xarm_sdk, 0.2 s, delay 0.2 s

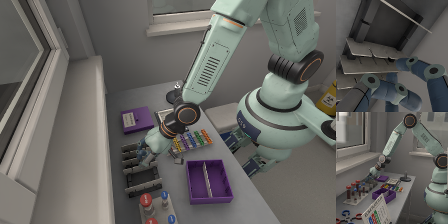R 552 54 73, 58 -2 -81, 81 -3 58, 24, tips 0 29 102, 13 8 146, -14 8 147. Base. Camera 565 369 595, -23 -68 -69, -95 32 -1
arm.set_servo_cartesian([552.2, 53.8, 73.1, 144.5, 0.0, 87.9])
arm.set_gripper_position(143)
arm.move_thumb(0.0, 28.6, 102.5)
arm.move_index(13.4, 7.6, 146.3)
arm.move_middle(-13.9, 7.6, 146.9)
base.move(0.0, 0.0, 0.0)

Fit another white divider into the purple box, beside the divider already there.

arm.set_servo_cartesian([571.6, 54.8, 46.5, 144.5, 0.0, 88.4])
arm.set_gripper_position(144)
arm.move_thumb(0.0, 28.4, 101.9)
arm.move_index(13.4, 7.5, 146.4)
arm.move_middle(-13.7, 7.6, 147.0)
